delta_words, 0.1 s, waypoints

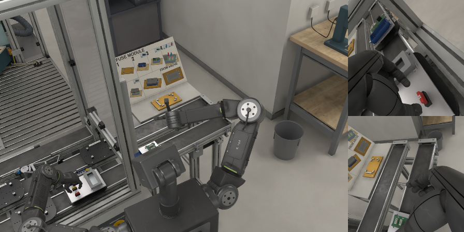R -101 1067 1179, -69 53 49, 72 42 55, 81, tips 13 -10 103, 18 89 104, 3 90 105, -11 90 102, -24 88 86. L -531 1332 1010, -4 100 6, -85 0 -53, 17, tips 12 -19 104, 13 -60 105, 5 -37 63, -8 -34 55, -18 -33 50. Base. Camera 1420, -4 67 74, 100 6 0

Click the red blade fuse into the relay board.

R left 1 L left 1 down 21 away 2 tipaway 0 open 1t500501500i500500500m500500500r500500500l501500499 B500500500
